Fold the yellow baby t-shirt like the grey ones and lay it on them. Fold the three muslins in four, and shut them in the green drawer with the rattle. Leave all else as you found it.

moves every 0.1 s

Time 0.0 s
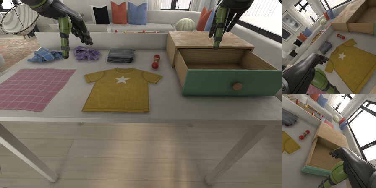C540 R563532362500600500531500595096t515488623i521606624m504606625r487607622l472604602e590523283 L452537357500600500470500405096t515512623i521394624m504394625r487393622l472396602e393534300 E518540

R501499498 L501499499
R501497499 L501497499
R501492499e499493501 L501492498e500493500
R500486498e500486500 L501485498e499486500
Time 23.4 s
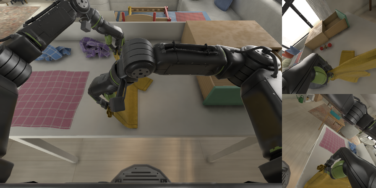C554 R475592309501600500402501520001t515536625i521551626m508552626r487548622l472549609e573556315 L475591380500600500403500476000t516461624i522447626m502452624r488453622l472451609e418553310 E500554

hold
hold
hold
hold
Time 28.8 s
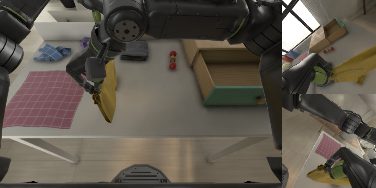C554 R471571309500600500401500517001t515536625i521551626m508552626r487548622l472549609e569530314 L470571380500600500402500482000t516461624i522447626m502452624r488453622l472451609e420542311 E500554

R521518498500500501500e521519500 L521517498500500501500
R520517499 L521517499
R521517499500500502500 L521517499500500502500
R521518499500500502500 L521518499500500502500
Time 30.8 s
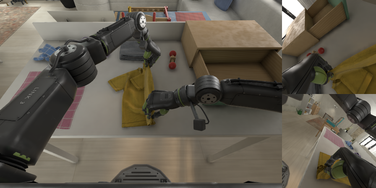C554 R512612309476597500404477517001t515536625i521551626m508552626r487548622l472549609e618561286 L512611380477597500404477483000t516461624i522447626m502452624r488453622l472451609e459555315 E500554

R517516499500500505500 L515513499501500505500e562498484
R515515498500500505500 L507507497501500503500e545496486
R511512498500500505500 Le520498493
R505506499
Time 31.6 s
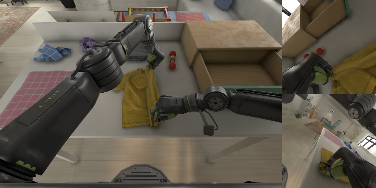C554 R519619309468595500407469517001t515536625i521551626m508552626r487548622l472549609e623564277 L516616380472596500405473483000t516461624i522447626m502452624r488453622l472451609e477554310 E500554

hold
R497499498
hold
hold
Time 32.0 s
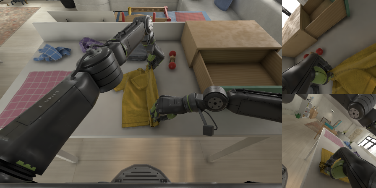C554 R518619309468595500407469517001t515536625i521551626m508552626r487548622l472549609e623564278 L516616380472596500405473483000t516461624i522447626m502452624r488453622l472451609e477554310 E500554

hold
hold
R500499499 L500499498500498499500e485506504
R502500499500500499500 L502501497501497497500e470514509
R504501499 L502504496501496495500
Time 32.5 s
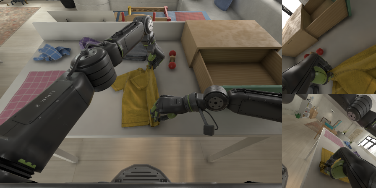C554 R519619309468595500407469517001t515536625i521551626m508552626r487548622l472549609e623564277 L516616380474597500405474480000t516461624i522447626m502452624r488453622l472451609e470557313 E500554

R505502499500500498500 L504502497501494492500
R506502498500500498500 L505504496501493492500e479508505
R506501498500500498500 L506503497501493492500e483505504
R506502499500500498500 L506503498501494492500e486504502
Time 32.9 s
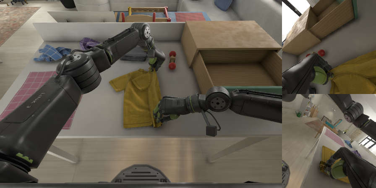C554 R522621309471596500406471517001t515536625i521551626m508552626r487548622l472549609e624564276 L520618380485599499405485471000t516461624i522447626m502452624r488453622l472451609e460562314 E500554

R506502499 L505504497501494492500e487506502
R506501499500500498500 L505503498501494493500e489507500
R506502499 L505503498501494493500e491508500
R504502499500500498500 L504504497500495494500
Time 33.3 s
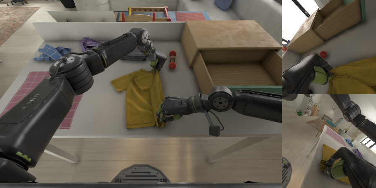C554 R525622309473596500405474517001t515536625i521551626m508552626r487548622l472549609e625563274 L523620379495600500407496462000t516461624i522447627m502452624r488453622l472451609e454564315 E500554

R503500499 L503501498500496495500
hold
hold
Lt506457474
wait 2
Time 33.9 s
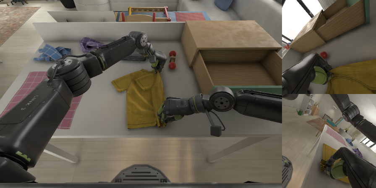C554 R526622309474597500405475517001t515536625i521551626m508552626r487548622l472549609e626563273 L524621379500600499409500459000t516460624i522446627m502452624r488453622l472451609e452566314 E500554

hold
R499499500 Lt506456473i496531484m503511494
L498499499
hold
Lm502512494
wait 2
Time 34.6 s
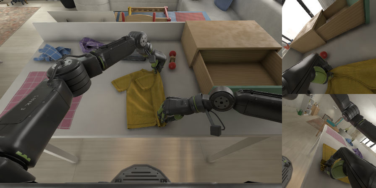C554 R526622309474597500405475517001t515536625i521551626m508552626r487548622l472549609e626563274 L524621379500600499409500459000t516460624i522446627m503452625r488453622l472451609e452566314 E500554

R500499499t506542477i497478489m497488493r500502500l500502501 L500498499501499500500t505460477i496527487m502508495r500497500l499498501
R501499499t502521490i499495496m497500497r499512501l498511502 L501498499t501482491i499506497m501495499r500492500l498489502
R503499499t500494499i500517501m498514499r499522501l499522501 L503498499500499500500t499510499i499486500m500484500r499477500l499478501
R505498499t500482500i499520500m500518500r500522500l501523500 L505498498500498499500t498521500i499481499m499480500r500476500l501478500
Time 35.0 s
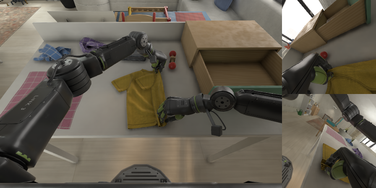C554 R527622309474597500405474517004t515538623i521557626m504558625r486559623l470560611e626563273 L525621379500600500409500458000t516459623i522443627m504445625r487443622l470440611e453566314 E500554

R505498499t500477501i499521499m500518500r501513499l502515499 L505497499t498526501i498479499m500482500l501487499
R505498498t500485501i500511499r501507499l502508499 L504498499500498500500t499515501i499489499m500487501r501492500l501492499
R505499499t500496500i500503499m500504500 L505497499500498500500t500504500i500497499m500494500r500497500l501496499
R505498499 L505497499501498500500m500498500
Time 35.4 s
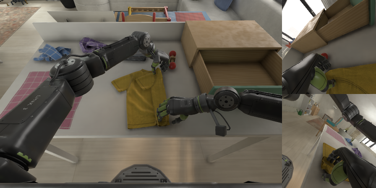C554 R530622309474597500405474517043t515518624i521576625m504575625r487573622l473576610e627562270 L527620379500600500410500456042t515482624i520424626m504426625r488426622l472425610e454565314 E500554

R505498499r500501500 L505498499501498500500
R505498499t500501500 L504498498500498500500
R504499499 L503498499
R502499499 L502498499
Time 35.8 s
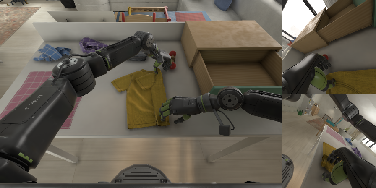C554 R532621309474597500405474517041t515519624i521575625m504575625r487575622l473577609e628561268 L529620379500600500412500453041t515481624i521425625m504425625r487425622l473423609e456565314 E500554

R500499499501499500500
L500498499501499500500
hold
hold
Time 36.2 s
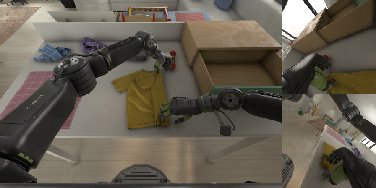C554 R533621309474597500405474516041t515519624i521575625m504575625r487575622l473577609e628561268 L530620380500600501412500452041t515481624i521425625m504425625r487425622l473423609e456565314 E500554

hold
R499490499500501498500 L498491498
R499480499500501495500 L496482497499501500500
R498472499500500493500 L492475497
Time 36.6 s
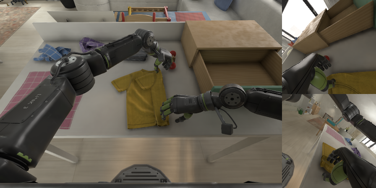C554 R533617309477597500404477517041t515519624i521575625m504575625r487575622l473577609e628559268 L529616379500600500412500453041t515481624i521425625m504425625r487425622l473423609e455563315 E500554

R498470499500500493500 L489474496499501499500
R497474499500500494500 L486476496500502499500
R496479499500500495500 L483481495500504500500
R495482499500500496500 L480483494500505500500e481491502
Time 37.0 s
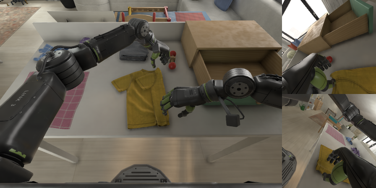C554 R532607309486599500402486517041t515519624i521575625m504575625r487575622l473577609e628555271 L524607378500600500410500456041t515481624i521425625m504425625r487425622l473423609e448560316 E500554

R493484499500500497500 L477483494500505500500
R491485499500500497500 L473485493500504500500
R490486499500500496500 L470486493499504500500
R489487499500500496500e493491515 L466487492499505500500
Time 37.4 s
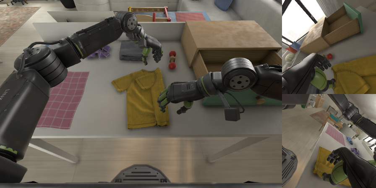C554 R530601309491600500402491517041t515519624i521575625m504575625r487575622l473577609e626553276 L513601376500600500408500462041t515481624i521425625m504425625r487425622l473423609e436557315 E500554

R487489499500500497500 L463488491500505500500
R485491498500500497500 L459490491500504500500
R484492498500500496500 L456492491499504500500
R483493499500500496500 L453494490499505500500e466499488
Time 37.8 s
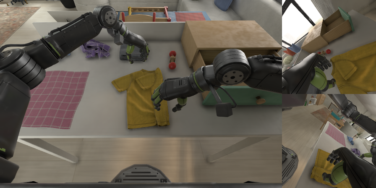C554 R524597309496600500402496517041t515519624i521575625m504575625r487575622l473577609e621550284 L496596372500600500405500468041t515481624i521425625m504425625r487425622l473423609e422557312 E500554

R483495499500500497500 L452495489500505500500e466497487
R485496498500500498500 L459496491500503500500e472500487
R489498498500500498500 L470498493499502500500
R495499499 L484499496
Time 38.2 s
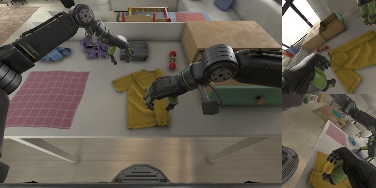C554 R518596309500600500402501517041t515519624i521575625m504575625r487575622l473577609e616548291 L479595369501600500404501473041t515481624i521425625m504425625r487425622l473423609e409557306 E500554

R499499499 L496499498500501500500
hold
L501499499
hold
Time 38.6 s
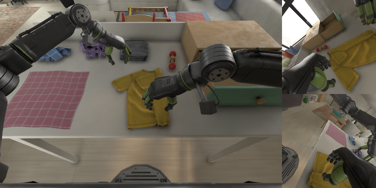C554 R518595309501600500402501517041t515519624i521575625m504575625r487575622l473577609e615548291 L478595368501600500403501474041t515481624i521425625m504425625r487425622l473423609e408557306 E500554

hold
R490502499t500505500i500496500m500495500r500495500l500496500 L497502497500502500500t500495500i500504500m500504500r500505500l500505500
R480506498500499500500 L494506495500505501500
R471511497500497500500i500496500l500496500 L490512494500507501500i500504500m500504500
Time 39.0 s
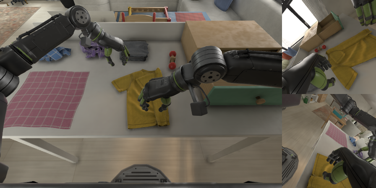C554 R512597309501600500401501516033t515523624i521571625m504570625r487570622l473573609e612549295 L476598368500600500402500479033t515477624i521429625m504429625r487429622l473428609e408558306 E500554

R466516497501497500500t500504499i500499500 L488516493500509500500t500497500i500501500m500501500
R466519497501497500500t501510498i500495499m500497499 L488520492500510500500t501487497i500506499m500503499
R470521496500497501500t500502500i500499500m500499500e473512518 L490521493500510500500t500497500i500501500m500501500
R476523496500497501500t499497501 L493523493500510500500t501490498i500506499m500504500
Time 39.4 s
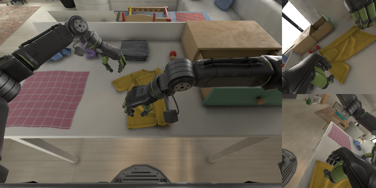C554 R499606308500600500401501511025t516529624i521568625m504568625r487570622l473572609e599553304 L471606365500600500400500493023t515470623i521432625m504431625r487430622l473428609e407562304 E500554

R481525496501497501500m500501500 L496524493500511500500t499507502i500498501m500499501
R485528496 L497526495500509501500
R488529496500499500500t500499500 L498528496500507501500e507510501
R493525497 L499524497500505500500t500503500e505507500
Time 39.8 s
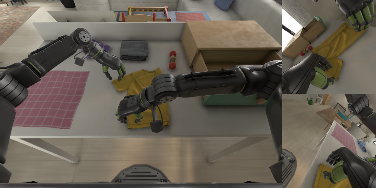C554 R492619306501600500400501509030t515525624i521569625m504569625r487570622l473572609e592561308 L470619363500600500400500506030t515475625i521431625m504430625r487430622l473428609e409568303 E500554

R496520498 L500517497500503500500
R499511498 L500509498
hold
hold
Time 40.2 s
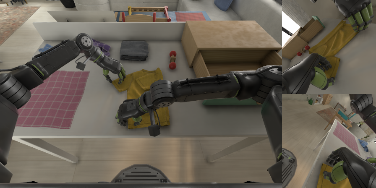C554 R492623306501600500400501509030t515525624i521569625m504569625r487570622l473572609e590565307 L470622363500600500400500508030t515476624i521431625m504430625r487430622l473428609e410569303 E500554

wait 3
L501498499
R501499499 L502498499
hold
R501499499
hold
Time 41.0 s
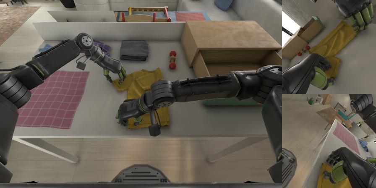C554 R492623306501600500400501509030t515525624i521569625m504569625r487570622l473572609e591565307 L470622363500600500400500508030t515476624i521431625m504430625r487430622l473428609e410569304 E500554

hold
R501501499 L500502499
R500506499 L500506498
R500508499 L501508498
R500505499 L501505499
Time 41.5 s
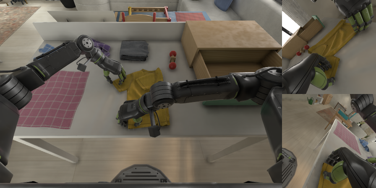C554 R492625306501600500400501509030t515524624i521569625m504569625r487570622l473572609e591566307 L470624363500600500400500508030t515476624i521432625m504431625r487430622l473428609e410570303 E500554

R501504499 L500504499
hold
R500503500
R500502500500500501500 Li500498500
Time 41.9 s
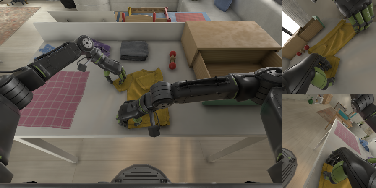C554 R492625307501600500400501509030t514524624i521569625m504569625r487570622l473572609e590566308 L470624363500600500400500508029t515476624i521432625m504432625r487430622l473428609e410571304 E500554

Rt501500500 L499503499
Li500497501m499498501
Rt501501500
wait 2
L500503499i500497501m500498501
Rt501504500i500496500m500496500r500495500l500496500 Lt500495500i500504500m500504500r500506500l500505500
Li500505500
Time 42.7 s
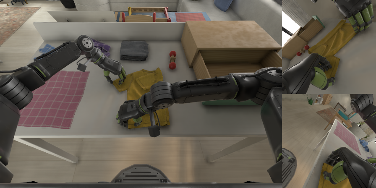C554 R492625307500600500400500509030t515524624i521568625m504568625r487569622l473571609e590567307 L470624363500600500400500508028t515475624i521432625m504432625r487431622l472429609e410571304 E500554

Ri500496500m500496500r500495500l500495500 L500502499i500505500m500505500r500506500l500505500
Rt500504500i500496500m500496500r500495500l500495500 Lt500496500i500505500m500505500r500506500l500505500
R500502499t500504500i500496500m500496500r500495500l500495500 L498503499t500496500i500505500m500505500r500506500l500505500
Rt500499500i500496500m500496500r500495500l500494500 Li500505500m500505500r500506500l500505500
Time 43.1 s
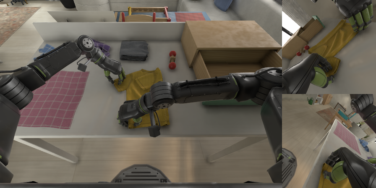C554 R492625307500600500400500509022t515526624i521563625m504562625r487562622l473565610e590566307 L471624363500600500400500508016t515469624i521438626m504438625r487440622l472437609e410571304 E500554

Rt500499500i500496500m500496500r500495500l500494500 Lt500496500i500505500m500505500r500506500l500505500
Ri500496500m500496500r500495500l500494500 Lt500496500i500506500m500505500r500506500l500505500
Ri500496500m500495500r500495500l500494500 Lt500496500i500506500m500505500r500506499l500505500
Ri500496500m500495500r500495500l500494500 Lt500496500i500506500m500505500r500506499l500505500
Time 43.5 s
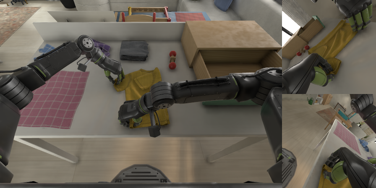C554 R492625307500600500400500509017t514526624i521558625m504557625r487555622l472557610e590567307 L471624363500600500400500508006t515465624i521445626m504444625r487447622l472443609e410571304 E500554

Ri500495500m500495500r500494500l500494500 Lt500495500i500506499m500505500r500506500l500505500
Ri500495500m500495500r500494500l500494500 L498502498t500495500i500506499m500505500l500505500
Ri500495500m500495500r500495500 Lt500494500i500506499m500505500l501505500
Ri500495499m500495500 L499503499t500493500m500505500
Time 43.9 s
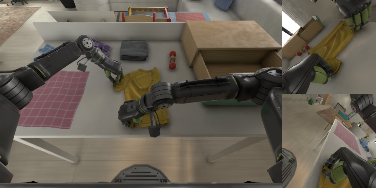C554 R492625306500600500400500509011t514526624i521552626m504551625r487549622l472550610e591567307 L470624363500600500400500508000t515463625i521449626m504450625r487453622l472449609e410571304 E500554

Ri500495499m500495500 L499503499t500494499i500503499m500501500
Rt501512498i500495498m500498498 Lt502478491i498512495m501505497
Rt503530491i499488495m500494496 Lt505462481i497522490m501509495
Rt506543481i498481490m501491494 Lt507453470i496528485m501513492
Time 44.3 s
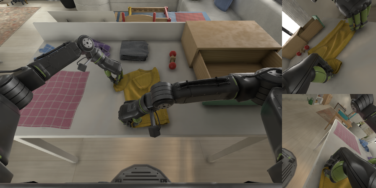C554 R492625307500600500400500509000t515532623i521546624m504548624r487547622l472549610e591567307 L470624363500600500400500508000t514460625i521449626m504452625r487453622l473451609e410571304 E500554

R500502500t506541478i497480489m501489494 Lm502512493
Rt507539478i496478488m502488494 Lt508457472
R501502499i497477487m503487493 Lt508459473
Rt507539478i497476487m501486493
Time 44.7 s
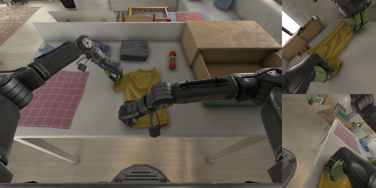C554 R492625307500600500400500509000t514537623i521547625m505548625r487547622l472549610e591567307 L470624363500600500400500508000t513454623i522449626m504454624r487453622l473451609e410570304 E500554

Lt508460474
Rt508540477
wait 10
R501501499 L500497498
R501498499 L501492498
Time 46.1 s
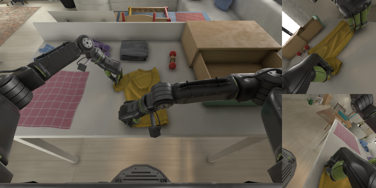C554 R492625306500600501400500509000t513537623i521546624m504548625r487547622l472549610e591567307 L470624363500600500400500508000t513453623i522449626m503454624r487453622l473451609e410570304 E500554

R501495499 L504484498501501500500
R500492499 L506478498
R500491499 L508477498500500501500
R501491499500500502500 L510479499500499502500
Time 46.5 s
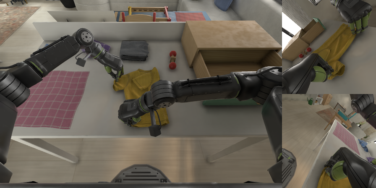C554 R492623306500600500400500509000t513537623i521546624m504548626r487547622l472549610e591565307 L472617362500600500400499509000t513453623i523449626m503454624r487453622l473451609e410567304 E500554

R502492499499500504500 L513480499500499503500
R503492500500500505500 L515480499500498503500
R504493500500500505500 L518481499500498504500
R504494499500500505500 L519482499500498504500
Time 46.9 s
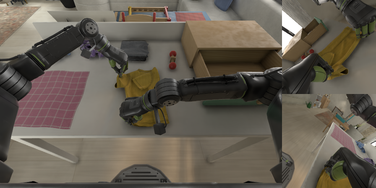C554 R493620306493600500401493509000t513538623i521546624m504548626r487547622l472549610e595565305 L478608363494600500400494506000t513453623i523449626m503454624r487453622l473451609e413563307 E500554

R505494499500500505500 L520486499500498504500e514486509
R505495499500500506500 L521489499500498504500e515488508
R505496500500500505500 L521493499501498504500
R505496500500500505500 L521496499501499504500
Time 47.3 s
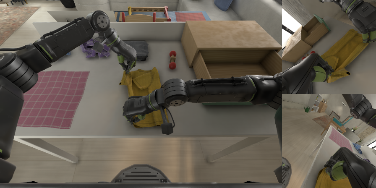C554 R494618307486599500401486509000t513538623i521546624m504548626r487547622l472549610e600566302 L487604363488599500401488503000t513453623i523449626m503454624r487453622l473451609e419558311 E500554

R505496499500500505500 L522497499500499503500
R506497499500500504500 L524497499500499503500
R507497499500500504500 L524497499501498504500
R507497499500500505500 L524497499501498504500
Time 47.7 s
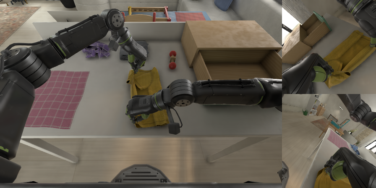C554 R497617307479598500403479509000t513538623i521546624m504548626r487547622l472549610e605566298 L497603363482598500402482501000t513452623i523449626m503454624r487453622l473451609e428556314 E500554

R507498499500500505500 L523498499501499504500
R507499500500500504500 L522500499501499504500
R507500499500500504500 L521503499501499504500
R507501499500500505500 L521506499500499504500
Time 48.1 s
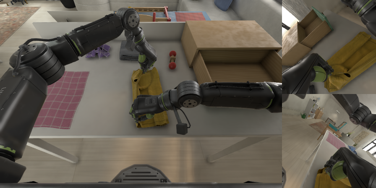C554 R499616307473596500404473509000t513538623i521546624m504548626r487547622l472549610e609566294 L505603363477597500403477500000t513452623i523449626m503454624r487453622l473451609e438555316 E500554

R507502499500500505500 L521510499500498504500
R507502499500500505500i497477487 L520512499501498504500e526500501
R507502499500500505500 L518513499501499504500e526501500
R507503500500500505500 L516513500501499504500e526502499
